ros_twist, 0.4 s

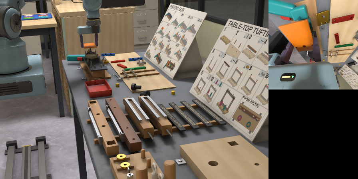R 441 320 858, 0 0 -100, 100 -1 0, 57. Base. Camera 177 -1373 1218, 24 91 -33, 96 -27 -4

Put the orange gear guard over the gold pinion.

twist: {linear: {x: 0.002, y: -0.004, z: -0.017}, angular: {x: -0.03, y: 0.00, z: 0.00}}
gripper: {position: 0.047}
cmd_vel: {linear: {x: 0.000, y: 0.000}, angular: {z: 0.000}}
